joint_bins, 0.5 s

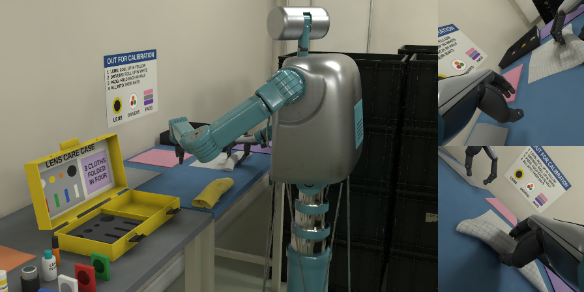R joints 43 50 -96 133 -28 -85 97, 378 -170 846, 39 -1 -92, 92 -1 39, 32, tips 15 23 124, 21 70 125, 4 70 125. L joints 54 32 -63 92 64 -41 -11, 530 40 887, 13 -22 -97, -51 82 -26, 40, tips 15 -19 124, 21 -74 125, 4 -74 125. Torso joints 325. Base. Camera -378 1782 1462, 38 -89 -26, -92 -39 1

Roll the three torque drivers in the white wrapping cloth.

128 128 128 128 128 128 128 38 128 131 128 128 126 128 128 126 128 128 128 128 128 128 128 128 106 128 128 128 128 128 128 128 128 128 128 128 128 128
